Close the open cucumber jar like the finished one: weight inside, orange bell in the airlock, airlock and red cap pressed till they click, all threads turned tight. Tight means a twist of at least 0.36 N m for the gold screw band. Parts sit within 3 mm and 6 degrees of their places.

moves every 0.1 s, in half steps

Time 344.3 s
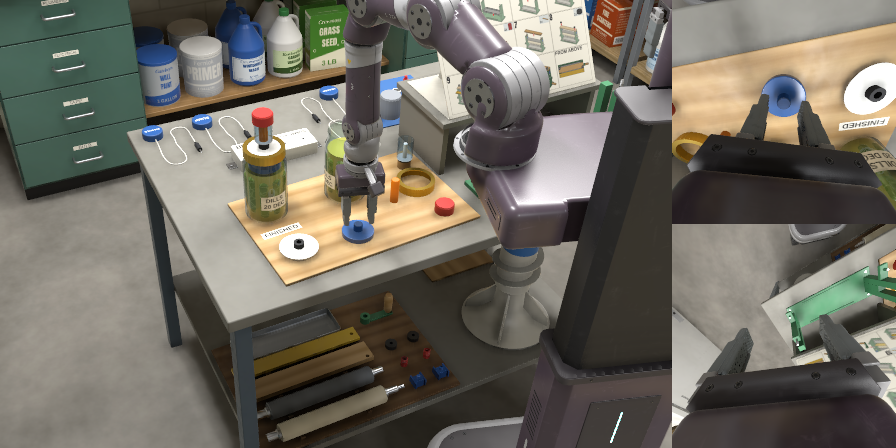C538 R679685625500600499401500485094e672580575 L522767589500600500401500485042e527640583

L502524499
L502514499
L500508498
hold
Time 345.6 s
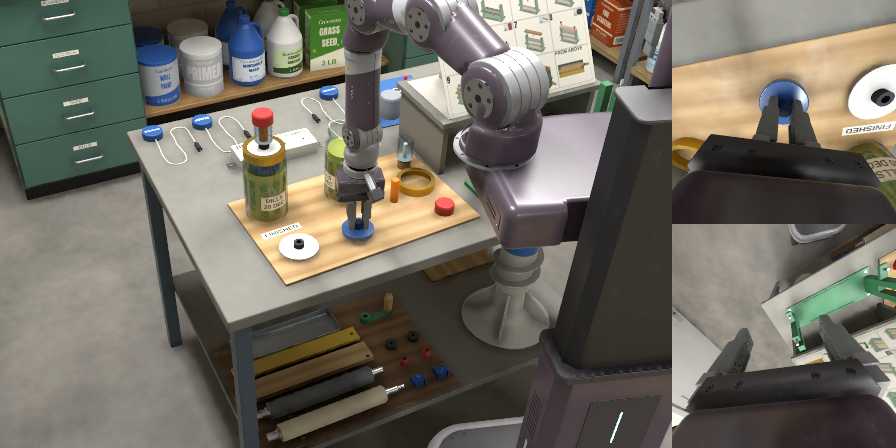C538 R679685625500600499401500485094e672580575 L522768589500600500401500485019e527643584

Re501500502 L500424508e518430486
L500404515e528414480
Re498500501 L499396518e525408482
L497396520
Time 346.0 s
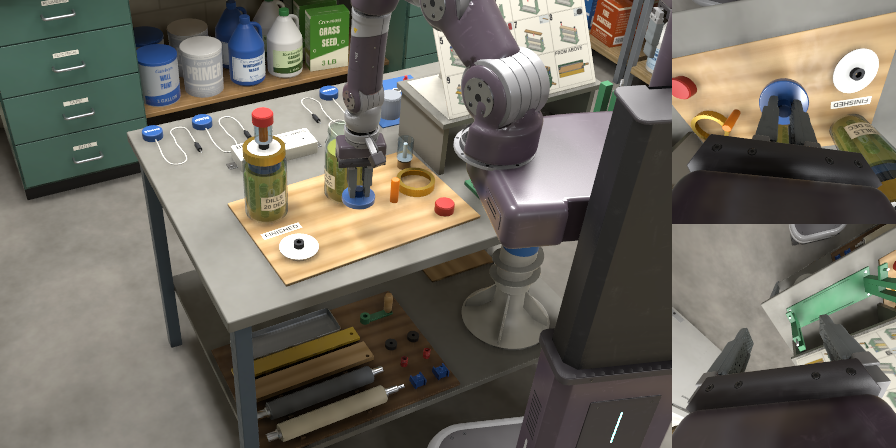C538 R679685625500600499401500485094e672580575 L522751592500600500401500485019e531625580

L495396528
L495398536
L492406547
L488416561
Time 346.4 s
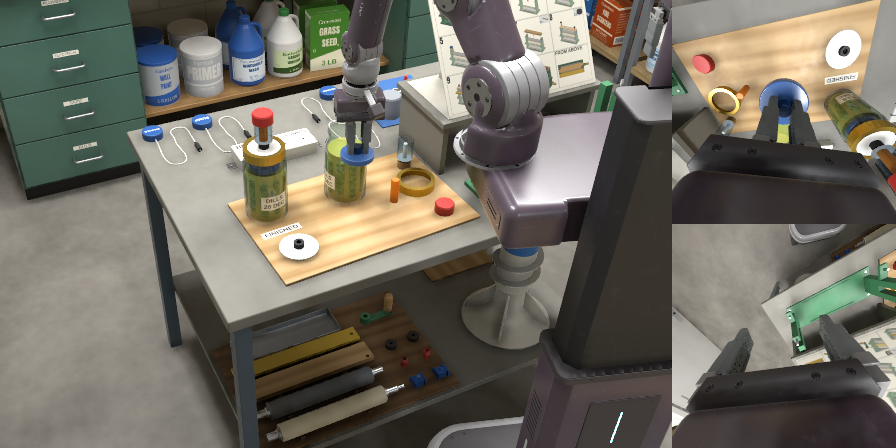C538 R679685625500600499401500485094e672580575 L520727602500600500401500485019e537608576

L484440578
L481466590
L481494584
L484512570
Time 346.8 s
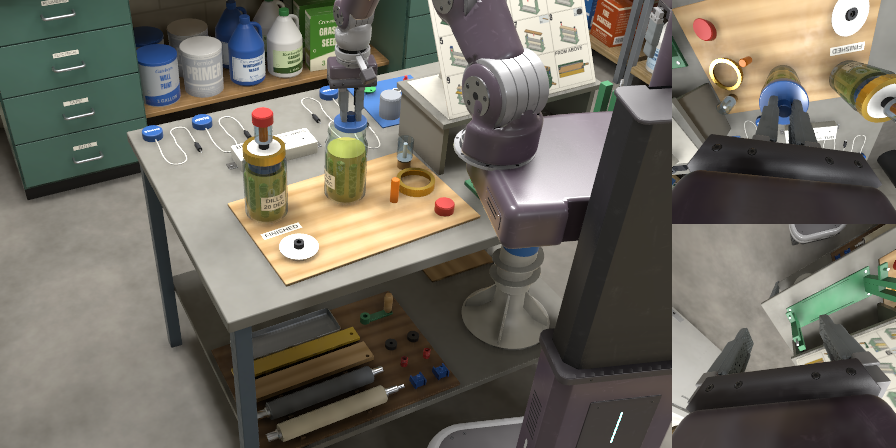C538 R679685625500600499401500485094e672580575 L517721618500600499401500485019e539609581

L491520545
L495518519
L499510504
hold
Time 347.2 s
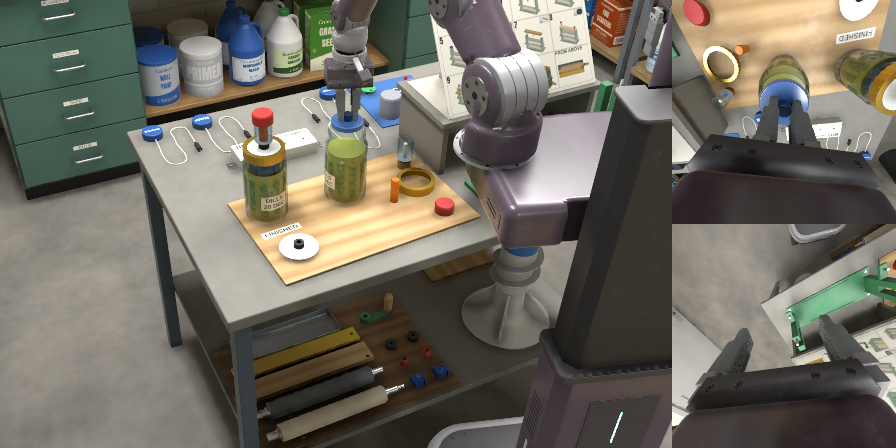C538 R679685625500600499401500485094e672579575 L515725625500600500401500485019e539615584

hold
hold
hold
L500498498
hold
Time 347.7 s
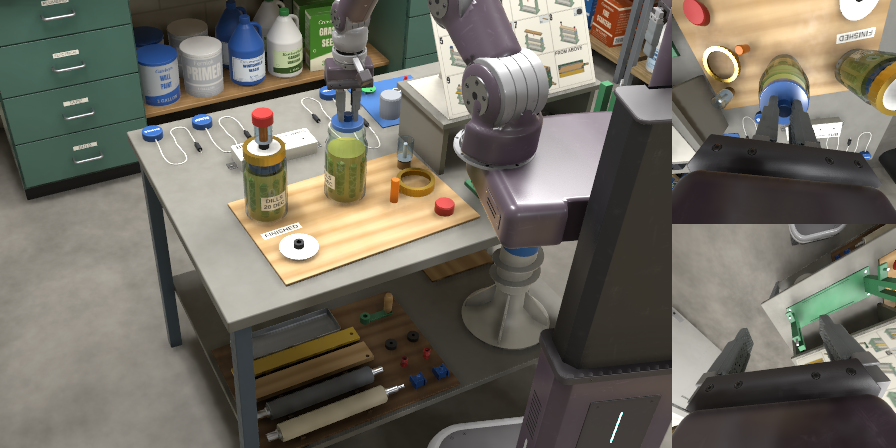C538 R679685625500600499401500485094e672580575 L516725625500600500401500485019e539615585

hold
L500514500
L500532500
L500546500
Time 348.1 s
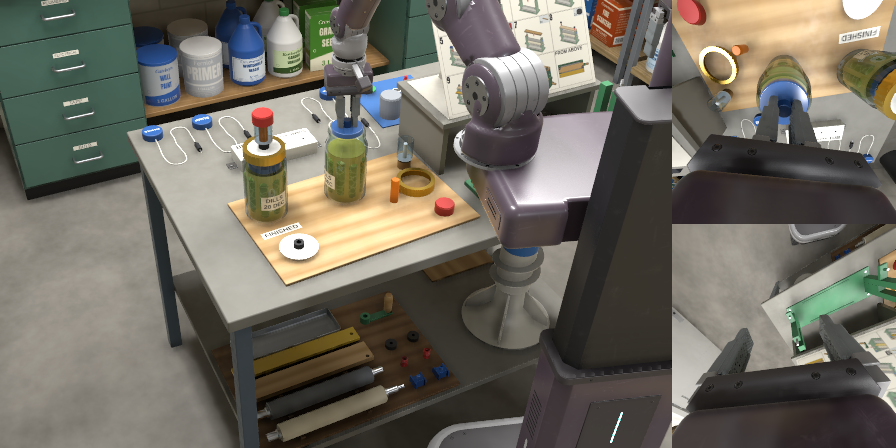C538 R679685625500600499401500485094e672580575 L515730625500600500401500485019e538618586

L500548500
L500542498
L501530496
L500518498
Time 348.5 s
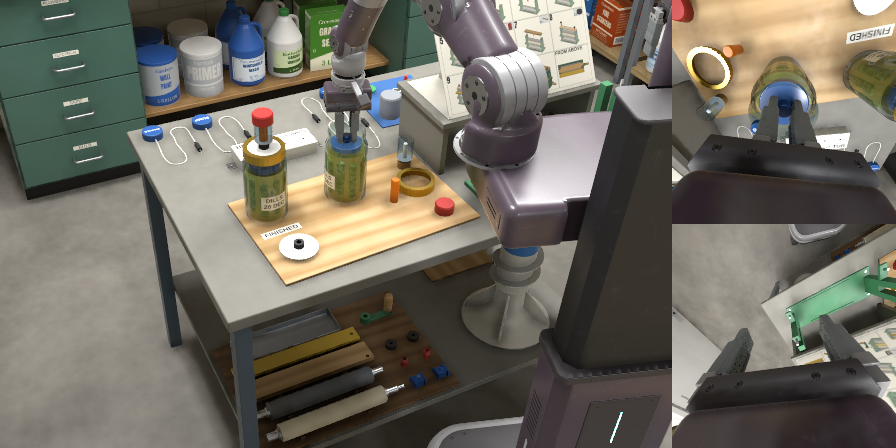C538 R679685625500600499401500485094e672580575 L515739625500600500401500485019e537626588

L502508499
L502502499
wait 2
L500498498
hold
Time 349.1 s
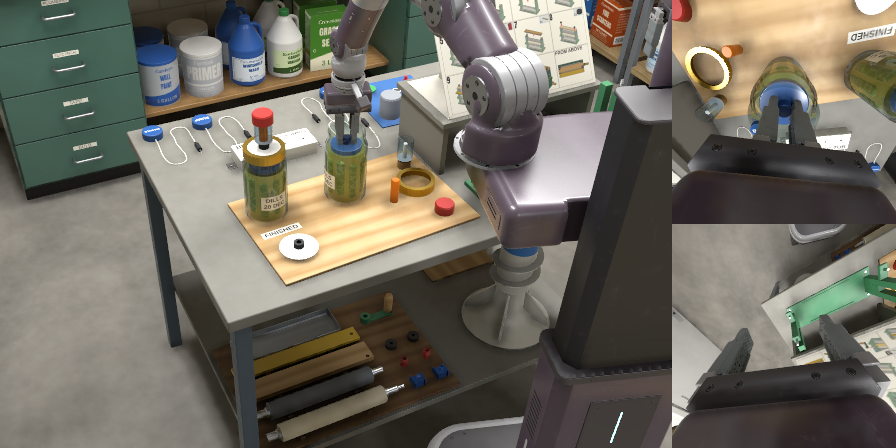C538 R679685625500600499401500485094e672580575 L515740625500600500401500485019e537627588

hold
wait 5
L500498498500500500511
hold
hold
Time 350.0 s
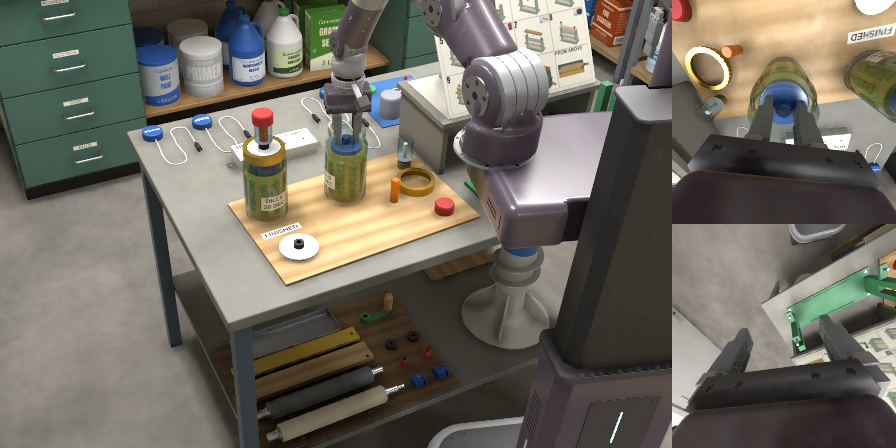C538 R679685625500600499401500485094e672580575 L515740625500600500401500485030e537627588

hold
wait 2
L502478499
L501458496
L498446485
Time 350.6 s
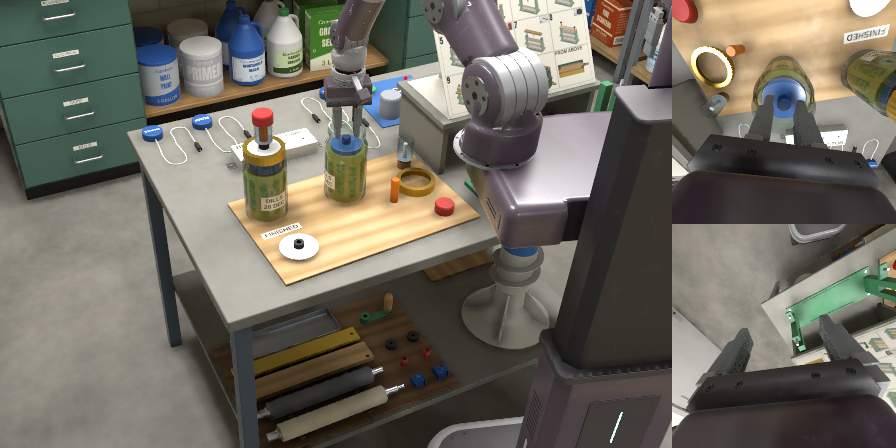C538 R679685625500600499401500485094e672580575 L515734624500600500401500485030e537623587

L489444470500500500514
L478458443
L466482415
L460512407
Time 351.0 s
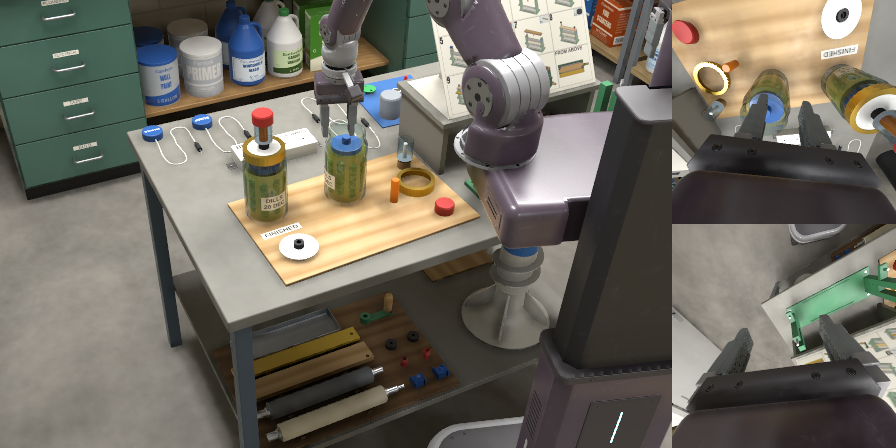C538 R679685625500600499401500485094e672580575 L509728611500600500401500485044e534613580

L461536411
L463556418
L465566427
L466572431
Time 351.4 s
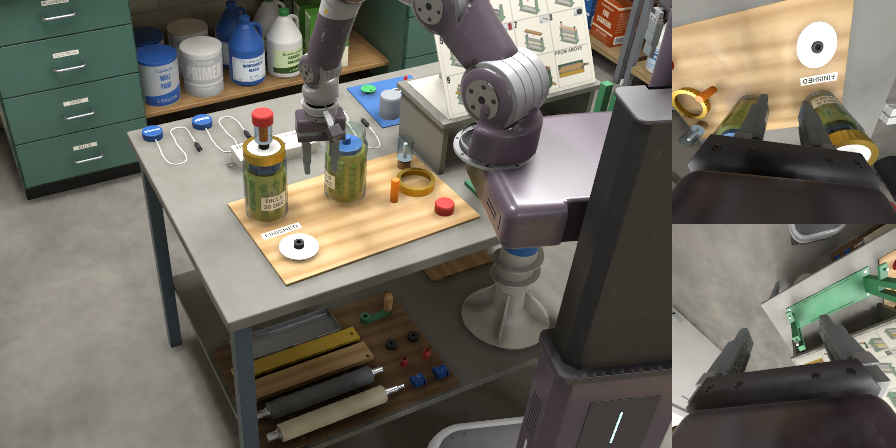C538 R679685625500600499401500485094e672580575 L501741594501600500401501485044e524619573

L467574434
L469576434
L468576438
L475570446
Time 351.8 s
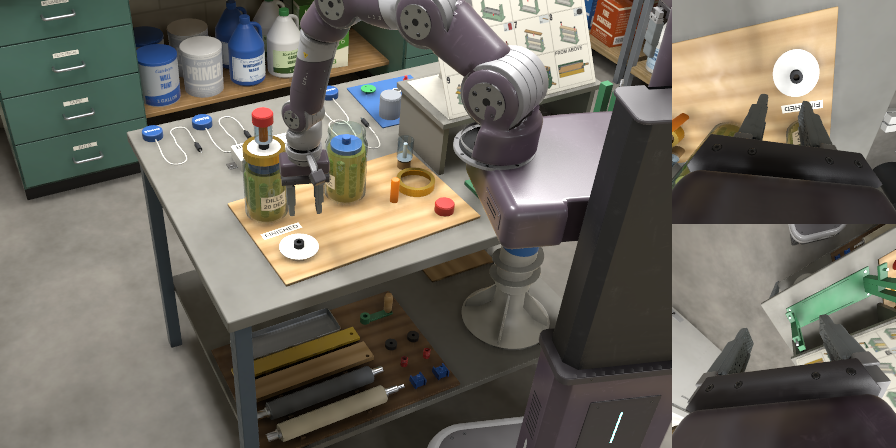C538 R679685625500600499401500485094e672580575 L494757580501600500401501485044e514632568

L482560458
L488544474
L496530484
L500514494
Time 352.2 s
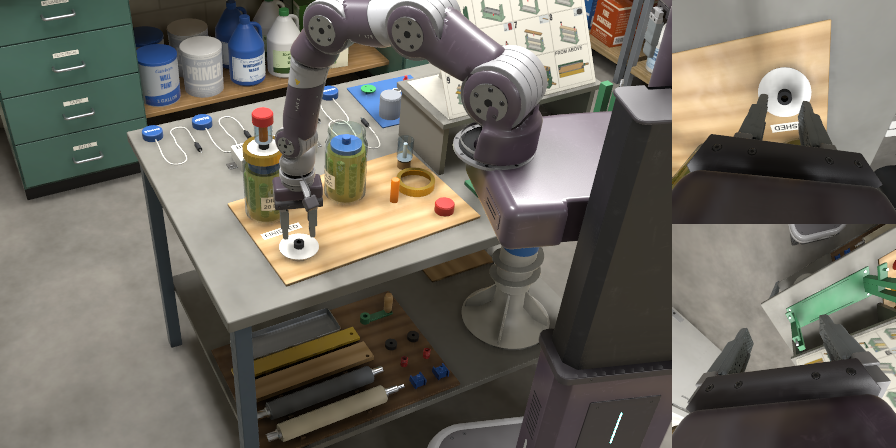C538 R679685625500600499401500485094e672580575 L491766576500600500401500485044e510642564

hold
hold
hold
hold
L501508494
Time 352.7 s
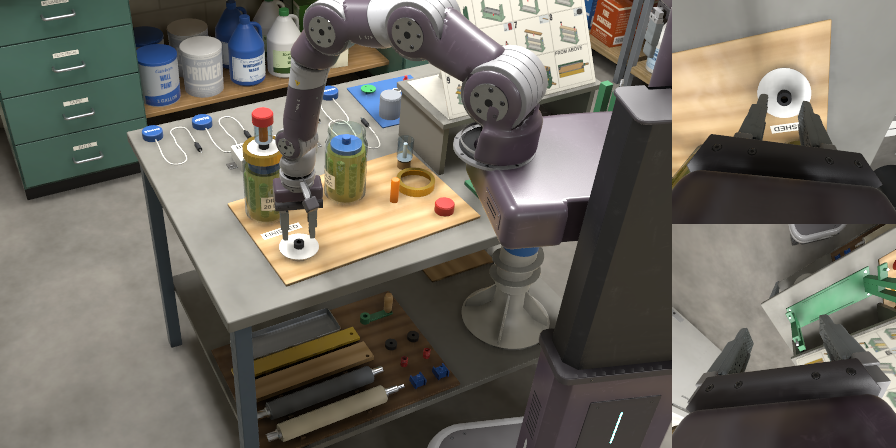C538 R679685625500600499401500485094e672580575 L491766576500600500401500485044e510643564

L502518492
L503522495
L503520497
L500514498502500500500
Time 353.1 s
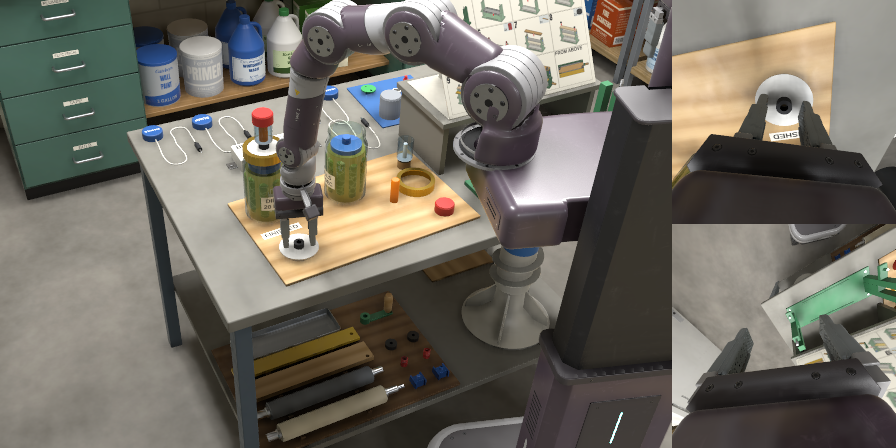C538 R679685625500600499401500485094e672580575 L491771575500600500401500485044e509647564

L500508498
hold
hold
L502498500500500500468
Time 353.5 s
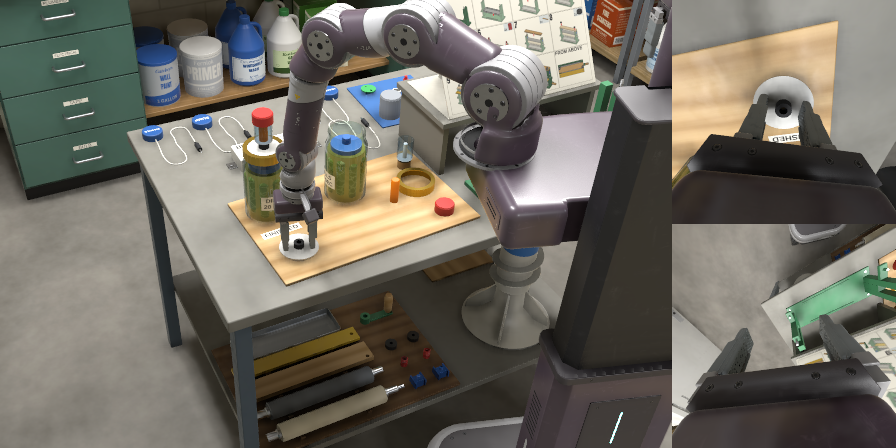C538 R679685625500600499401500485094e672580575 L491773575500600500401500485044e509648564

hold
hold
hold
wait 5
L502496499
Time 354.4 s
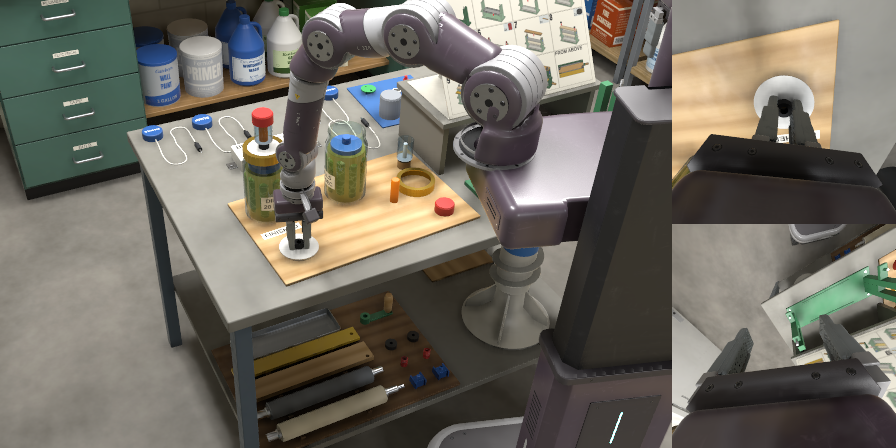C538 R679685625500600499401500485094e672580575 L491773575500600500401500485020e509648564

hold
hold
hold
L503480503
L508458510
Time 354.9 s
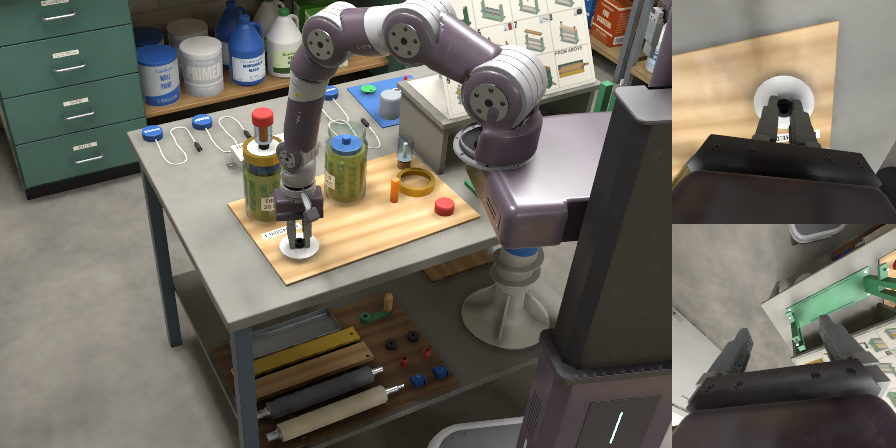C538 R679685625500600499401500485094e672580575 L491771575500600500401500485020e509647564

L515434522
L520418536
L524412545
L527412548
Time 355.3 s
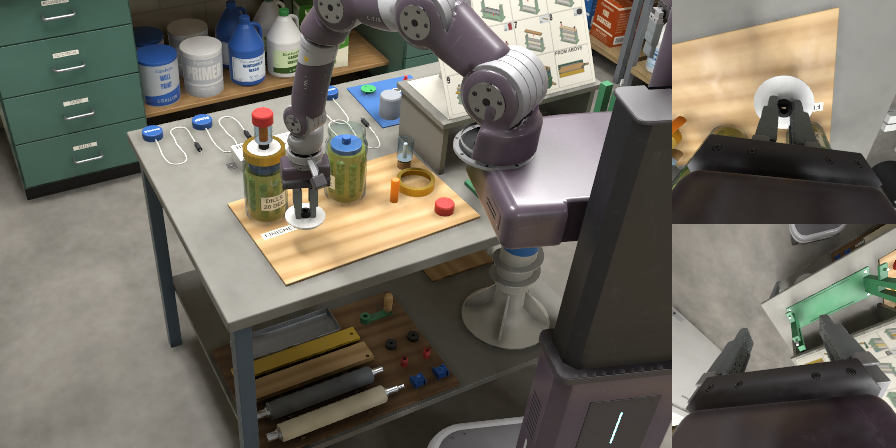C538 R679685625500600499401500485094e672580575 L495755583500600500401500485020e515632568

L526412550
L526414552
L527416554
L530418559
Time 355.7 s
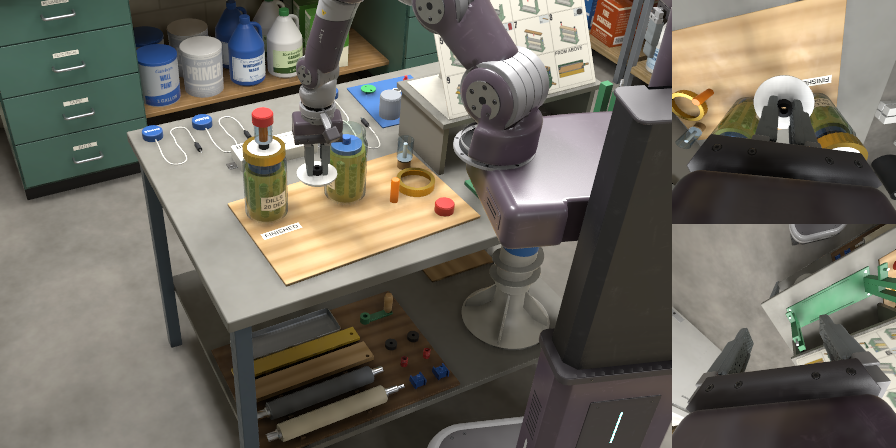C538 R679685625500600499401500485094e672580575 L500738593500600500401500485020e524616572

L533428566
L537440573
L539458580500500500500
L541478583
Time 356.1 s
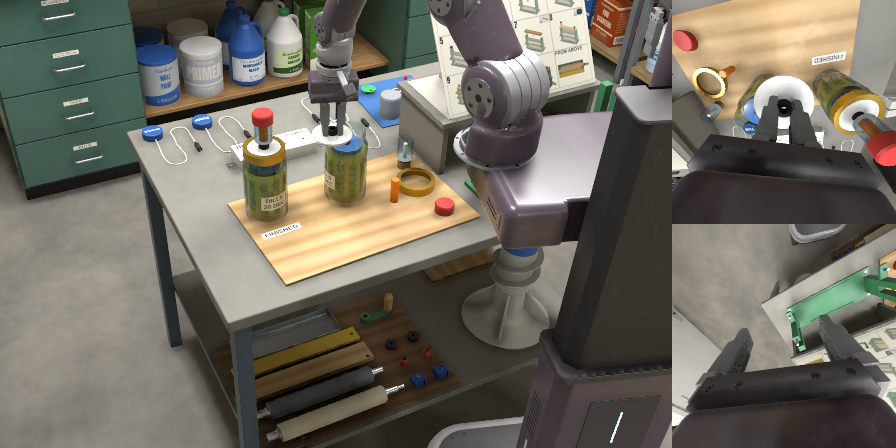C538 R679685625500600499401500485094e672580575 L509723610500600500401500485020e534610577

L536498575
L530514561
L519522538
L510520517
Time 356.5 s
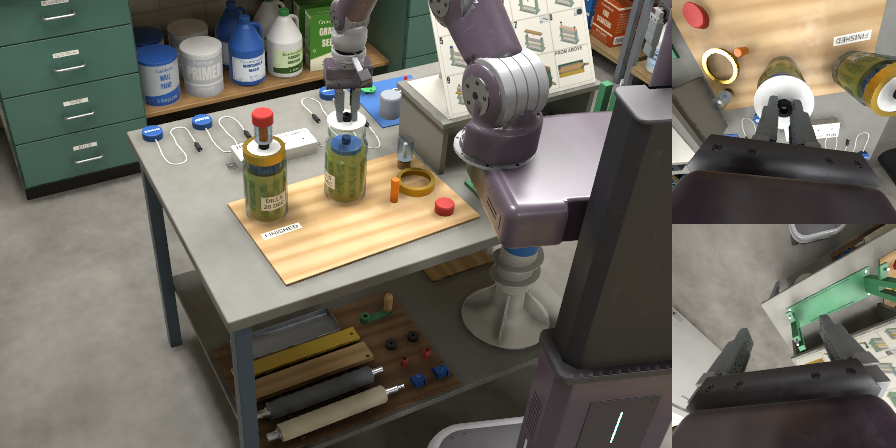C538 R679685625500600499401500485094e672580575 L515725624500600499401500485020e539615584

L503512505
hold
hold
hold
hold
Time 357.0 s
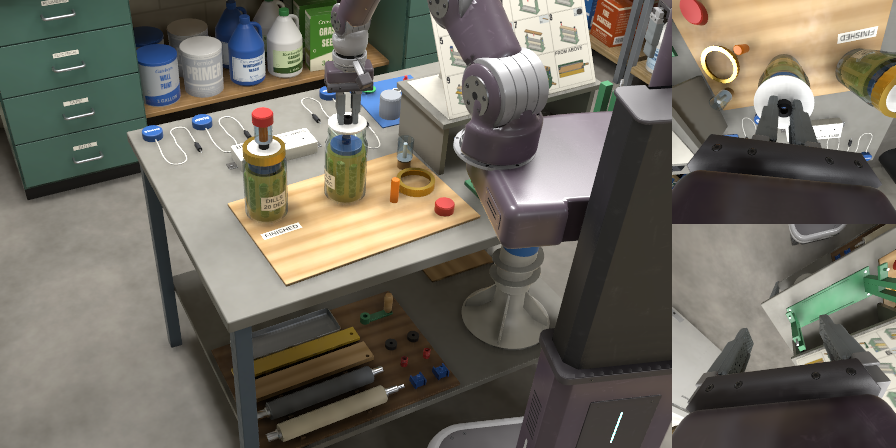C538 R679685625500600499401500485094e672580575 L516727625500600500401500485020e539617585

hold
hold
L500508498
L500518500
L500518500
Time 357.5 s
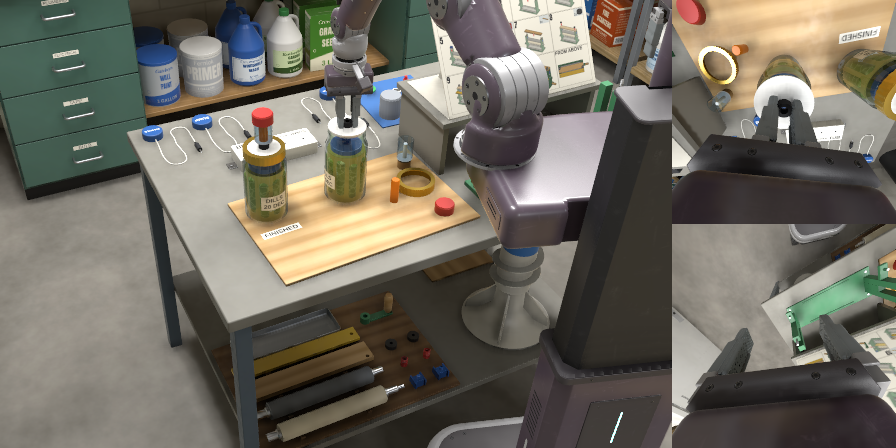C538 R679685625500600499401500485094e672580575 L516729625500600500401500485020e538619585

L500514500
L502510499
L502506499
hold
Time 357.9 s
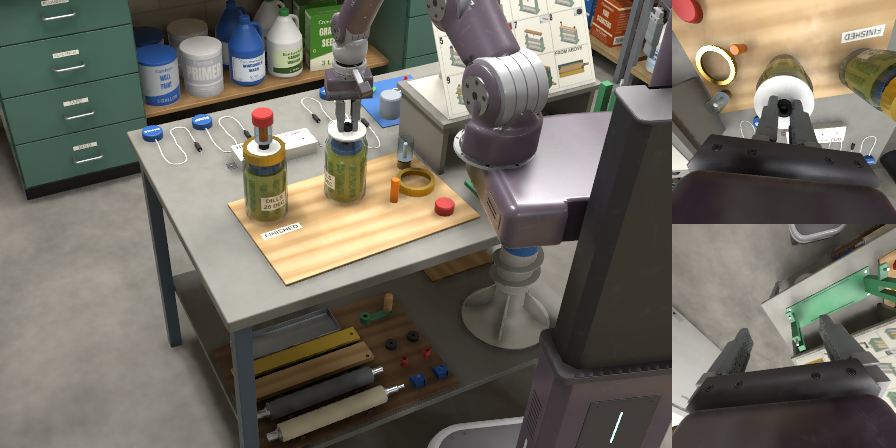C538 R679685625500600499401500485094e672580575 L516732625500600500401500485020e538621586

hold
hold
L500500498500500500514
hold
hold
